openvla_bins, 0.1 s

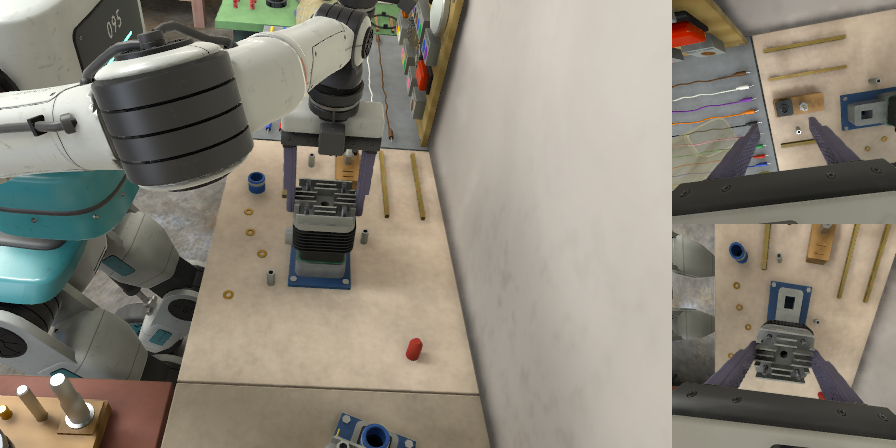R -16 -31 756, -8 71 70, 100 6 5, 90. L 19 -234 953, -8 70 71, -2 71 -71, 86. Base. Camera 644, 8 -71 -70

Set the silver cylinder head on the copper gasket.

128 128 128 128 128 128 207 128 128 128 128 128 128 171 128 128 128
